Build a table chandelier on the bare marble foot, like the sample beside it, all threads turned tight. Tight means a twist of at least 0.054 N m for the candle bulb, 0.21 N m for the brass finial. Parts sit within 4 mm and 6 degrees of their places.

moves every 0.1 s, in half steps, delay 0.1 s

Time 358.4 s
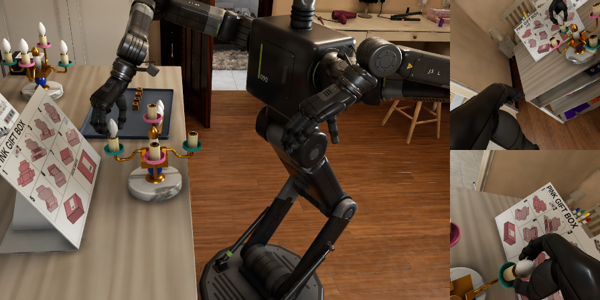C532 R433647509503600501446502416032t515523624i524569625m506571625r490541556l478541551e447585608 L555617452499600500597501522096t515512623i521394624m504394625r487393622l472396602e655585465

R496498501496420499500
R498498499496418499500e489574496
R497500501497414501500i500502500m500501500r500499504l500499501e489598477
R497502501497402501500l500498505
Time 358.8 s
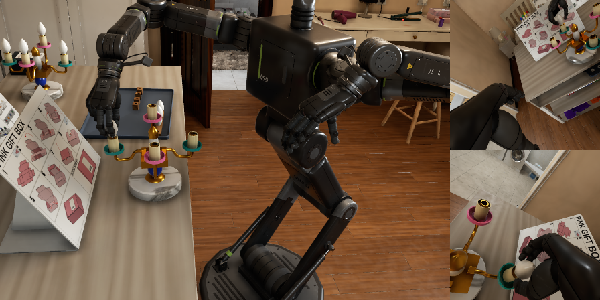C532 R432646509503600500498501400032t515523624i524569625m506570625r490541556l478541551e445598608 L556617452499600500597501523096t515512623i521394624m504394625r487393622l472396602e655585465

R497500501496394499500r500499507l500499504
R500500500496390499500m501500500l500499503
R502500501496412499500r500500504l500500502
R500498500497452501500r500500502
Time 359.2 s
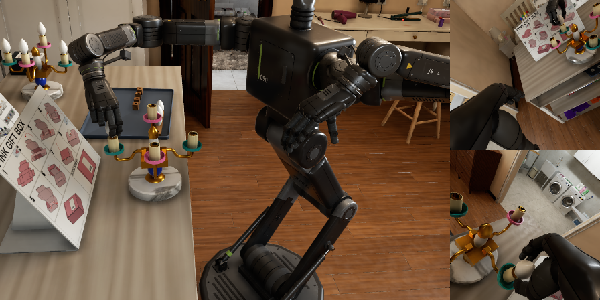C532 R432647509504600500563498423033t515523624i524571625m506571625r490540564l478540556e445606593 L555617452499600500597501523096t515512623i521394624m504394625r487393622l472396602e655585465

R499498502r500500502l501500502
hold
Rl500500502
hold
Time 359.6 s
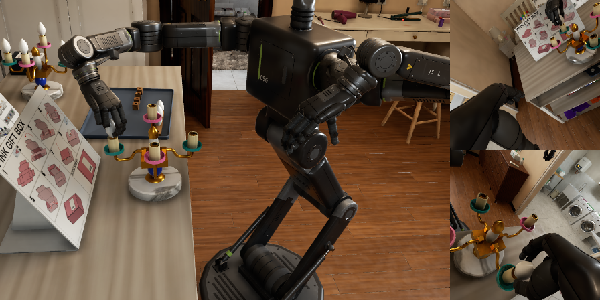C532 R432647509503600500573498432034t515523624i524571625m507571625r490540566l479539558e446606591 L555617452499600500597501523096t515512623i521394624m504394625r487393622l472396602e655585465

Rl500500501
Rt500504500i500495500m500496500
hold
Rt500499500i500495500m500496500
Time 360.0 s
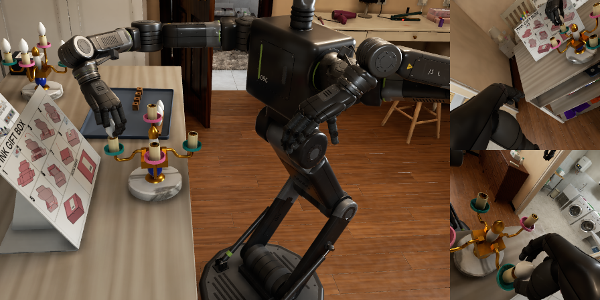C532 R432647509503600500573498431029t515524624i524568625m507568625r490540566l479540559e446606591 L555617452499600500597501522096t515512623i521394624m504394625r487393622l472396602e655585465

Rt500500499m499500500
Rt500505499i499498499m500498499
Rt501511498i499497499m500496499r500500497l500500498
Rt501514497i499495498m500495498l501500497
Rt501512498r500500497
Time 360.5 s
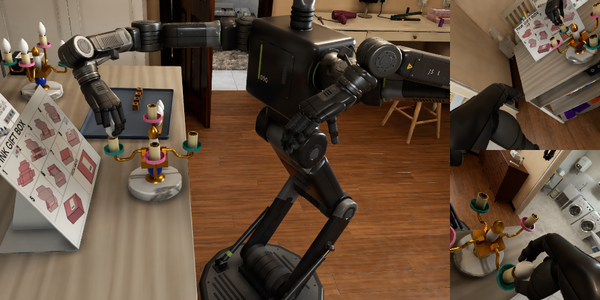C532 R432647509503600500573498431026t515526624i524566625m506567625r490540564l478540558e446606591 L555617452499600500597501523096t515512623i521394624m504394625r487393622l472396602e655585465

R499500502500522500500i499494499m500494498r500500497l501501498
R497500501502564501500r500500497l500500498e495492566
R499500504504596499500r500500497l500500498
R499498504503604499500r500500497l500500498e500468584
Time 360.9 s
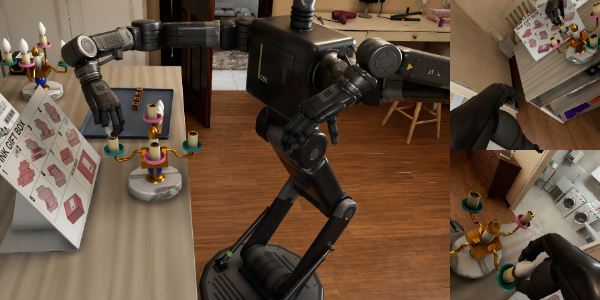C532 R432647509503600501552500415025t515526624i524565625m507567625r490540561l479540555e445604600 L555617452500600500597500522096t515512623i521394624m504394625r487393622l472396602e655585465

R499498504500600500500
R499500502502594501500r500501498l500501498e506450546
R500500500502588501500
R500500500502586501500e505450504
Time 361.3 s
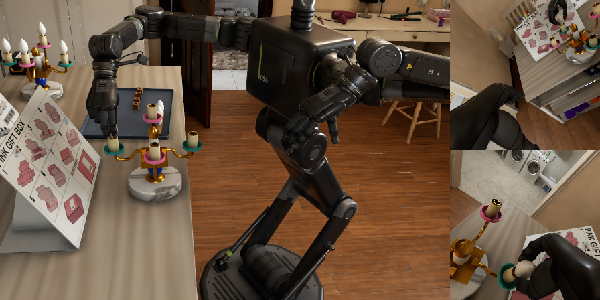C532 R432647509503600501488501401025t515526624i524565625m507568625r490540558l479541553e446596610 L556617452499600500597501523096t515512623i521394624m504394625r487393622l472396602e655585465

R499500502503588499500m499494498r499501499l500501499
R499500502503590499500e503460472
R498500499503598499500
R498500499504608501500r500501499l500500499
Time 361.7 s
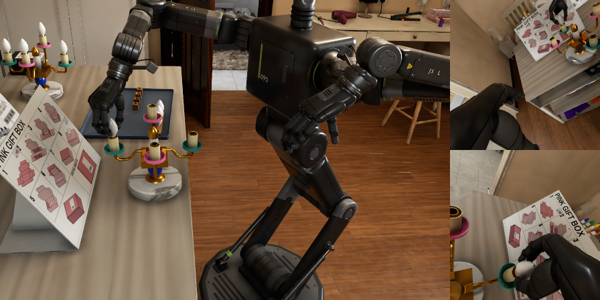C532 R432647509503600500434503425025t515526624i524565625m506567625r490541557l478542552e446588605 L555617452499600500597501522096t515512623i521394624m504394625r487393622l472396602e655585465

R500500500504614501500e507476410
R500502500504614501500
R499502502504614499500e516490394
R499500502504614499500
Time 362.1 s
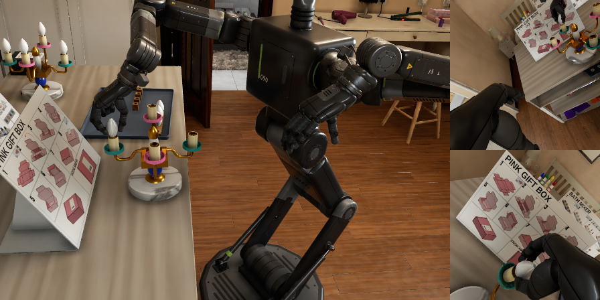C532 R432647509503600499400503491025t515526624i523565625m506568625r490542556l478542551e448585588 L556617452500600500597501523096t515512623i521394624m504394625r487393622l472396602e655585465

R501502503505614497500e526502395
R502502501505616497500e534498397
R502502501505616497500e538500403
R504500501504608499500e537506413
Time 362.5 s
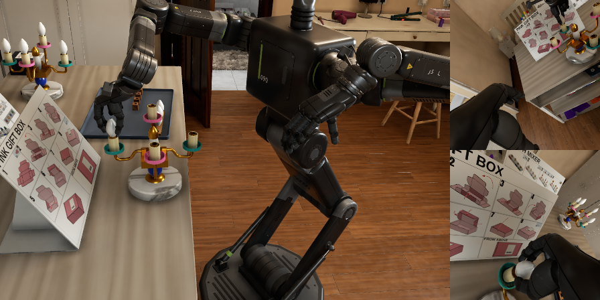C532 R431647509503600500423502564025t515526624i524565625m506567625r490542556l478542551e454584568 L555617452500600500597501522096t515512623i521394624m504394625r487393622l472396602e655585465

R503502503504570499500
hold
hold
R503500503
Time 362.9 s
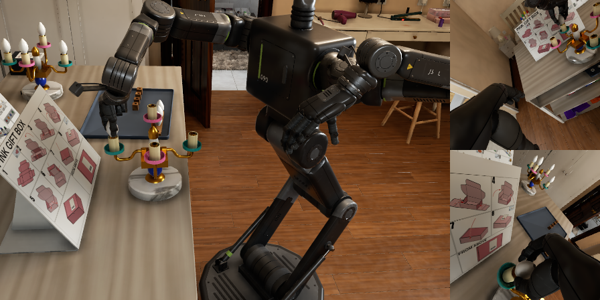C532 R432647509502600501455500589025t516526624i524565625m506567625r490542556l478542551e457586562 L555617452500600500597500523096t515512623i521394624m504394625r487393622l472396602e655585465

hold
R499498502500500500500
hold
hold
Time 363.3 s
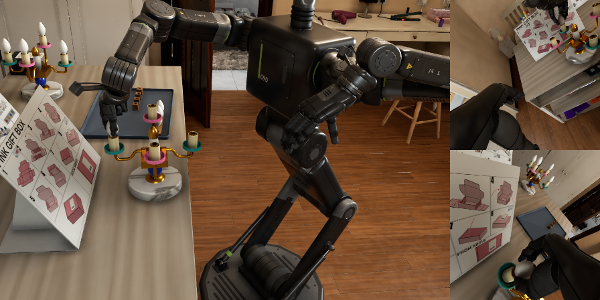C532 R432647509502600501456500590025t516526624i524565625m506567625r490542556l478542551e457586562 L555617452500600500597500522096t515512623i521394624m504394625r487393622l472396602e655585465

Rt499511497r500501499
hold
R501500503t500506498i500497499m500497499
R502502501499496497500t500501500i500499500m500499500r500499500
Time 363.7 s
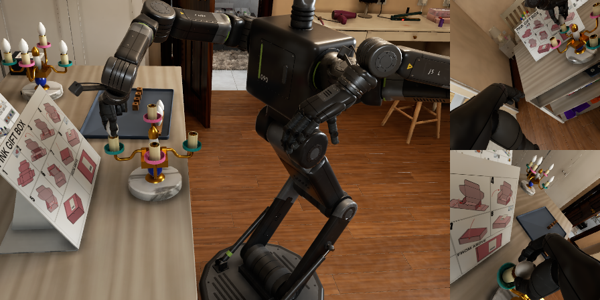C532 R432647509502600501455500589026t515526624i524565625m506567625r490543556l478542551e457586562 L555617452499600500597501523096t515512623i521394624m504394625r487393622l472396602e655585465

R502502501499490497500t501499500i500501500m500501500r500499501
R502500501498480499500t500499500i500502500m500502500
R501500503498458499500t500498500i500502500m500503500
R499500502498424499500t500498500i500502500
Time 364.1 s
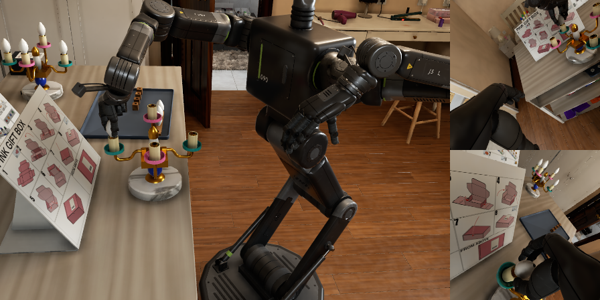C532 R432647509503600500442502582030t516524624i524568626m506569625r490542556l478542551e456585564 L555617452499600500597501522096t515512623i521394624m504394625r487393622l472396602e655585465

R499498504496398499500m500501500e476470572
R499498502496386501500t500499500
R501498504496386501500i500501500r500500501l500500501e477476594
R501500503496386499500i500502500r500499504l500499501
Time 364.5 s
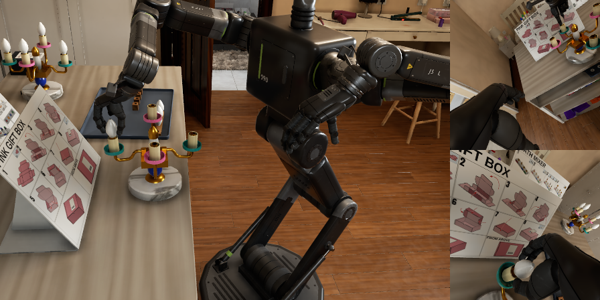C532 R432647509503600501402503522033t516523624i524570626m506570625r490542557l478542551e451580581 L556617452499600500597501522096t515512623i521394624m504394625r487393622l472396602e655585465

R499498502496386499500t499500500l501497503
R497498501496386499500r500499504l501498503e483516602
R497500501496388499500
R499500502494396498500r500500502e496514577
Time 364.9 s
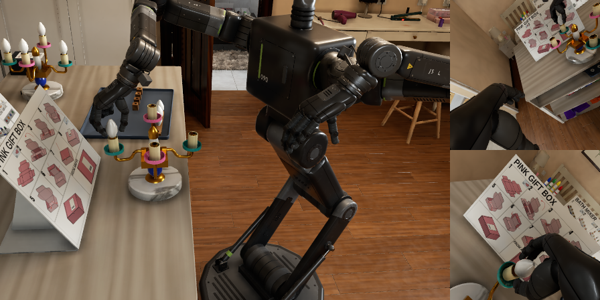C532 R432647509503600501415503447033t515523624i524571626m506571625r490540561l478539554e448582600 L555617452499600500597501522096t515512623i521394624m504394625r487393622l472396602e655585465

R497500501494402498500r500500502l500500502
R496498501496412499500
R497498501496416499500
R497500501496418499500l500500501
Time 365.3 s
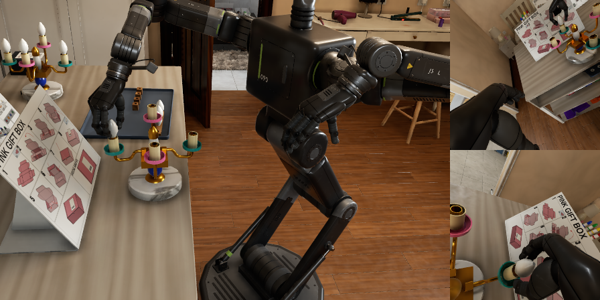C532 R432647509503600501463502407034t515523624i524571626m506571625r490540563l478539556e447587609 L556617452499600500597501523096t515512623i521394624m504394625r487393622l472396602e655585465

R497500501496416501500e489568496
R498500499496414501500r500500501l501500501e489588482 Le502500501
R499500502496428499500r500500502l501500502e493580477
R499500502498460499500m501501500
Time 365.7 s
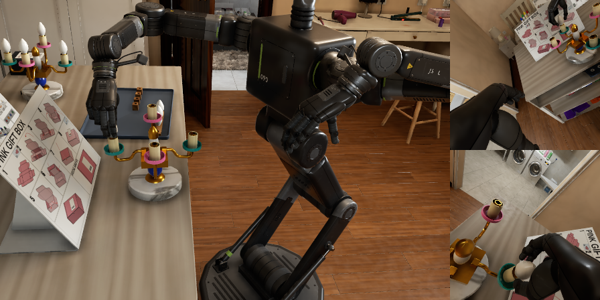C532 R432647509504600500516499401034t515523624i524571626m506571625r490540564l479539557e445601607 L555617452499600500597501523096t515512623i521394624m504394625r487393622l472396602e655585465

Rl500500502
R500498500r500500501
hold
Rt500502500i500496500m500498500
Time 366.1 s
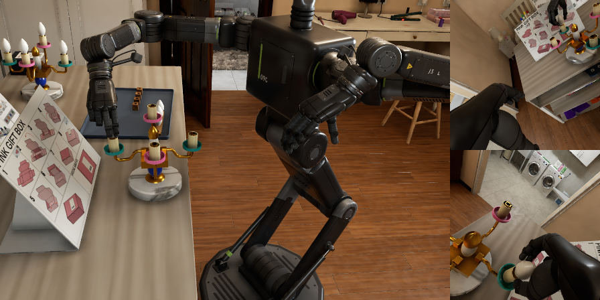C532 R432647509503600500522499402034t515523624i524571626m507571625r490540566l479539559e445602606 L556617452499600500597501522096t515512623i521394624m504394625r487393622l472396602e655585465

Rt500505500i500494500m500492500
Ri500494500m500490500
Rt500499500i500494500m500495500
Rt500505499i499498499m499499499
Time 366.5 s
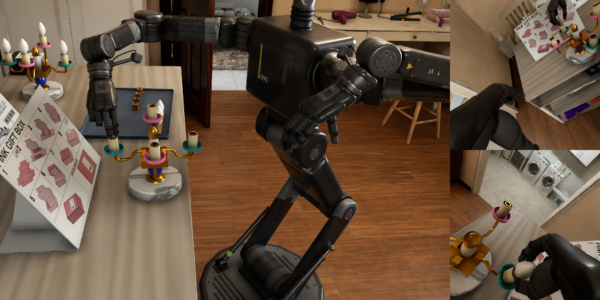C532 R432647509503600500522499402027t515523625i524565626m507566626r490540566l479539559e445602606 L555617452499600500597501522096t515512623i521394624m504394625r487393622l472396602e655585465

Rt501514497i499496498m499497498r500500498l500500498
Rt502522494i499493497m499494496r500500497l501500497
Rt501517495i499493498m500493497
R497498501500506500500t501512497i499494499m500494498r500500497l501501497
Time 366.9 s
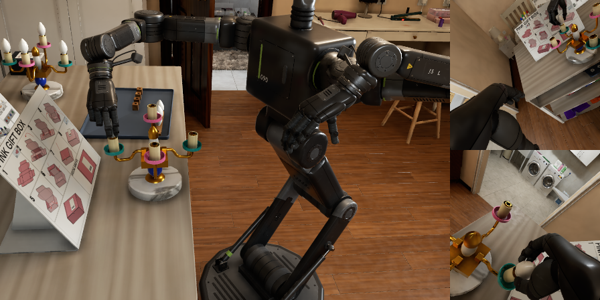C532 R432647509503600500522500402025t515527624i524565625m506567625r490540563l479539557e445602606 L555617452499600500597501522096t515512623i521394624m504394625r487393622l472396602e655585465

R497498501502534501500r500500497e501478515
R497498501502566501500l500500498
R499498502502584501500t500512497r500500497l500500498
R499500502502588501500t500513497i499493498m500493498l500500498e505452510
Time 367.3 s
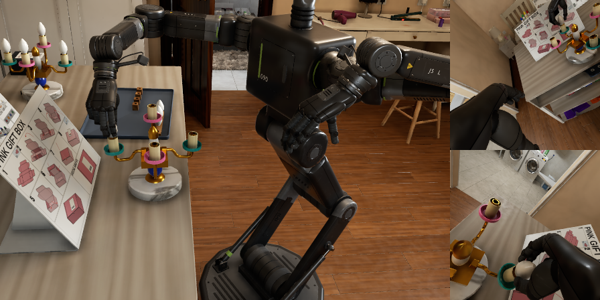C532 R432647509503600501486501401025t515526624i524565626m506568625r490540560l479540554e445597610 L556617452499600500597501523096t515512623i521394624m504394625r487393622l472396602e655584465

R499500502502586501500t500515496i499492497m500492497r500501497l500501498e505446491
R499500502503588499500t501517495i499491497m500491496l500501498
R500500500503594499500t502518495
R498500499504602499500r499501499l500501499e502474435
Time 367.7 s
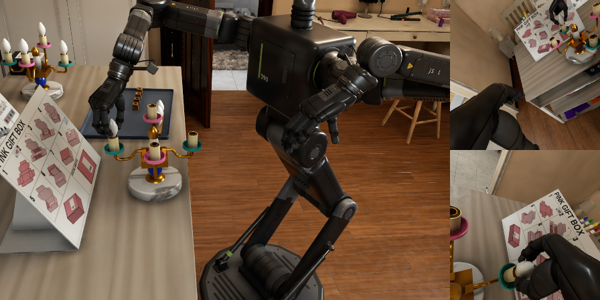C532 R432647509503600500432503427025t514527624i524564625m507567625r491541557l479541552e446589606 L556617452499600500597501523096t515512623i521394624m504394625r487393622l472396602e655585465

R498500499504610501500m499491497r499501499
R498500499504610501500e509476408
R500500500502586501500
R499500502503556499500t503518495i498492498r500501499
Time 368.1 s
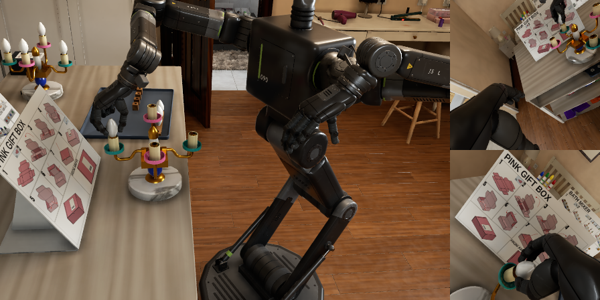C532 R432647509503600500401503486024t513527624i524564625m506568625r490542557l478542551e448584591 L556617452499600500597501523096t515512623i521394624m504394625r487393622l472396602e655585465

R499500504503540499500
R499500502503532499500
R501500503502526501500
R502500501500518500500t506518495m500490497
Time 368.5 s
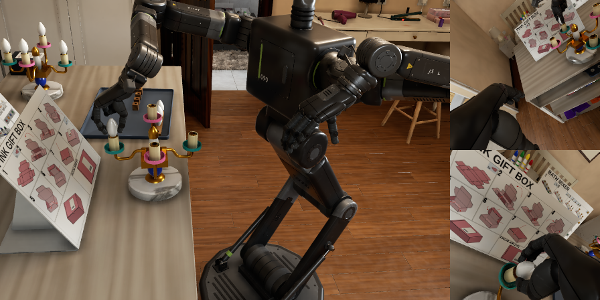C532 R432647509503600500401503510024t512527624i524564625m506568625r490543556l478542551e449585585 L555617452500600500597501522096t515512623i521394624m504394625r487393622l472396602e655585465

R500502500501512498500
R500502500501510498500
R499502502501512498500
R501500503500512500500
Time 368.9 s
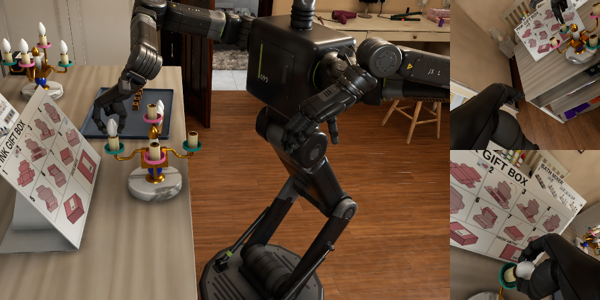C532 R432647509503600500402503518024t512527624i524564625m506568625r490543556l478542551e449585583 L555617452499600500597501522096t515512623i521394624m504394625r487393622l472396602e655585465

R501500503500512500500
R501500503500512500500t508518495
R499500502500498500500
hold
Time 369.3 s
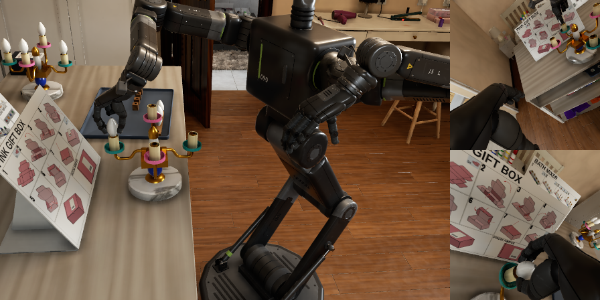C532 R432647509502600500403502523024t512527624i524564625m506568625r490543556l478542551e449585581 L555617452499600500597501523096t515512623i521394624m504394625r487393622l472396602e655585465

hold
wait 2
Rt506512497i499495499m499493498
Rt501503500i500499500m500498500
Rt500499500i500501500m500501500
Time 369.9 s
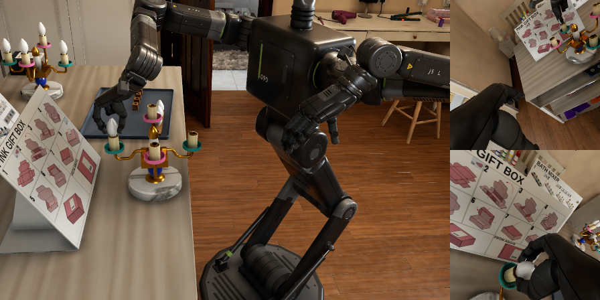C532 R432647509502600500402502521025t513526624i524564625m506568625r490543556l478542551e449585582 L556617452499600500597501522096t515512623i521394624m504394625r487393622l472396602e655585465

Rt500498500i500501500m500501500
Rt500498500i500502500m500502500
Rt500498500i500502500m500502500
Rt501494500i500509500m500507500r500499502l500499501
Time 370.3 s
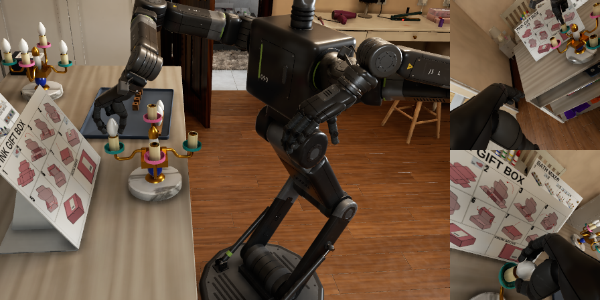C532 R432647509502600500402502521030t512524624i524567625m506571626r490543556l478542551e449585582 L556617452499600500597501523096t515512623i521394624m504394625r487393622l472396602e655585465

Rt502489500i500514500m500510500r500497503l501497503
Rm500508500r500498506l500498505
Rr500499504
R497498501t501498500l500500502
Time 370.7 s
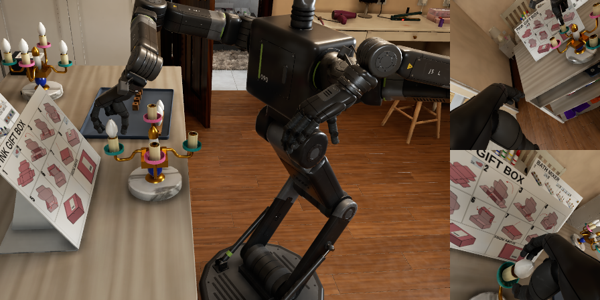C532 R432647509502600500402502521052t514514624i524580625m506580626r490540561l478539555e449585582 L556617452499600500597501522096t515512623i521394624m504394625r487393622l472396602e655585465

Rr500500502l501500502
Rr500500502
R499498502r500500502
R499494502r500500502l500500502
R499484502r500500502
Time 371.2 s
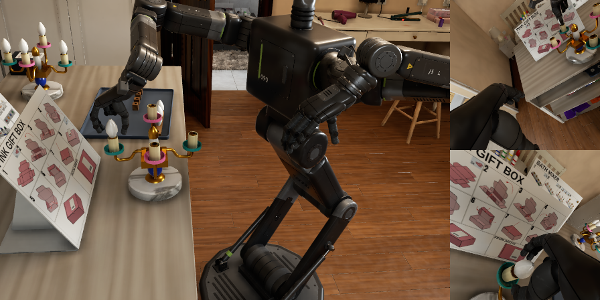C532 R432647509502600500402502521053t515513624i524581625m506581626r490540564l479539558e449585582 L555617452499600500597501522096t515512623i521394624m504394625r487393622l472396602e655585465

R498476506500496500500r500500502l500500502
R497476514500488500500
R496482524500480500500
R497490535500470500500
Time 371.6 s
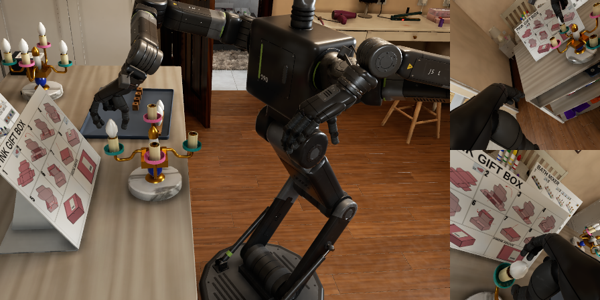C532 R432643511502600501401502514053t515513624i524581625m506581626r490540566l478539560e449583586 L556617452499600500597501523096t515512623i521394624m504394625r487393622l472396602e655585465

R497496541498464499500
R498500544498460499500
R498502544500460500500e496502575
R501504542500460500500e501500574
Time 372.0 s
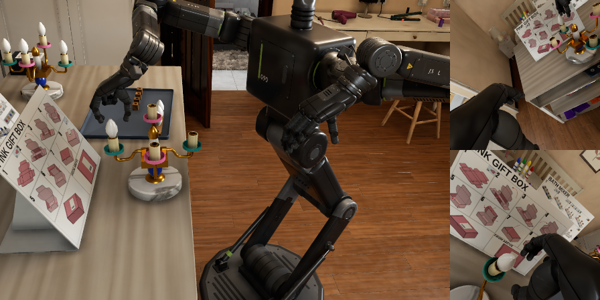C532 R432643519502600501401502488053t515513624i524581625m506581626r490540566l478539560e447584601 L555617452499600500597501522096t515512623i521394624m504394625r487393622l472396602e655585465

R501506542500460500500
R501506542498460499500
R501506542500460500500
R503508543500460500500
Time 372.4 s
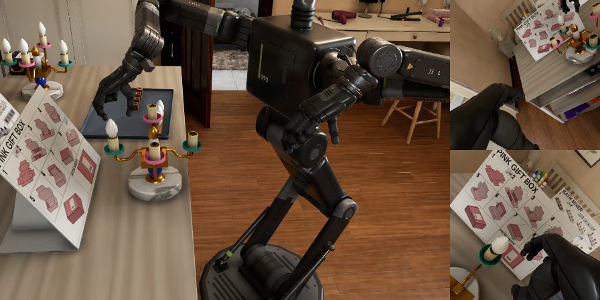C532 R432644528501600501408502461053t515513624i524581625m506581626r490540566l478539560e448586616 L556617452499600500597501522096t515512623i521394624m504394625r487393622l472396602e655585465

R503510541500460500500
R503510541498460499500
R506510540498460499500
R505510542498460499500
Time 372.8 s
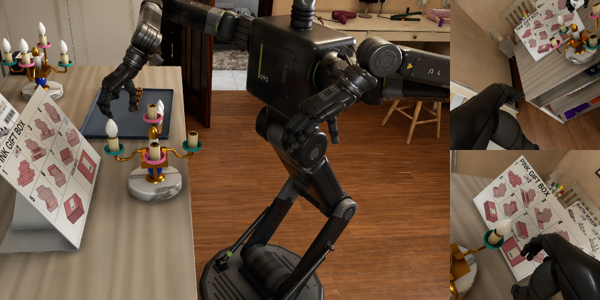C532 R433646536501600501422501437053t515513624i524581625m506581626r490540566l478539560e451590630 L556617452499600500597501523096t515512623i521394624m504394625r487393622l472396602e655585465

R506510540500460500500e524514561
R508512540500460500500e526510555
R508512539500460500500
R508512539500460500500
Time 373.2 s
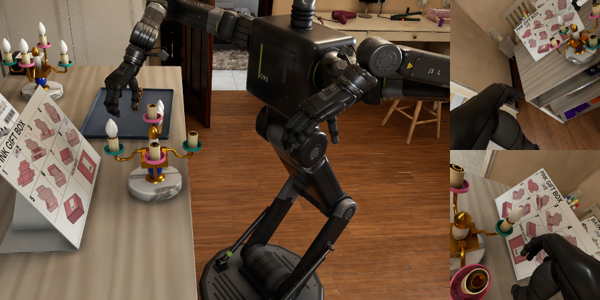C532 R435648544500600501443501418053t515513624i524581625m506581626r490540566l478539560e456593642 L556617452499600500597501522096t515512623i521394624m504394625r487393622l472396602e655585465

R508512539500460500500
R510514539501458498500
R511514537501458498500
R511514537500458500500
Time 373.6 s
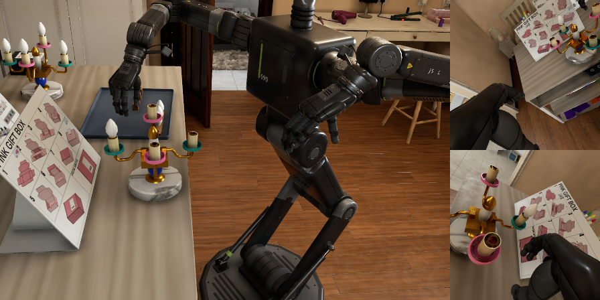C532 R437651552501600501468501405053t515513624i524581625m506581626r490540566l478539560e461596650 L556617452499600500597501522096t515512623i521394624m504394625r487393622l472396602e655585465

R513514536498460499500
R513514536498460499500
R513516536500460500500
R515516537500458500500
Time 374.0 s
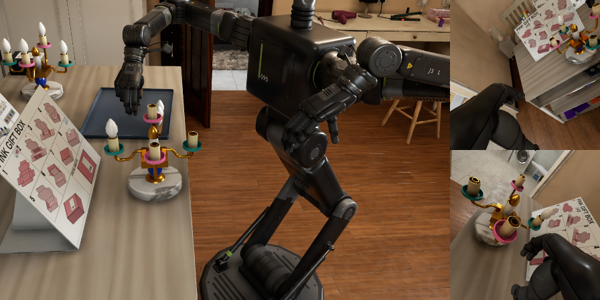C532 R440654559500600500494500400053t515513624i524581625m506581626r490540566l478539560e465599655 L556617452499600500597501522096t515512623i521394624m504394625r487393622l472396602e655585465

R515516537500458500500
R516516535500458500500
R516518535500460500500
R520520534500460500500
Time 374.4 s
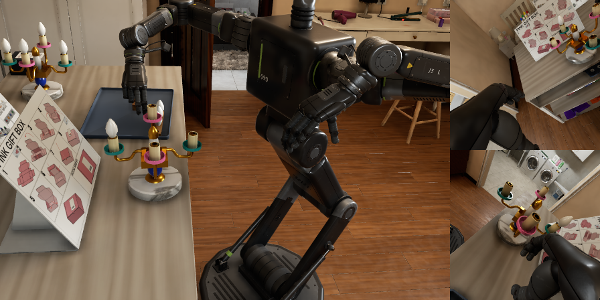C532 R444657566500600500523500403053t515513624i524581625m506581626r490540566l478539560e468601658 L556617452499600500597501522096t515512623i521394624m504394625r487393622l472396602e655585465

R520520534500460500500
R520520534500458500500
R520520534501458498500
R520522534501458498500
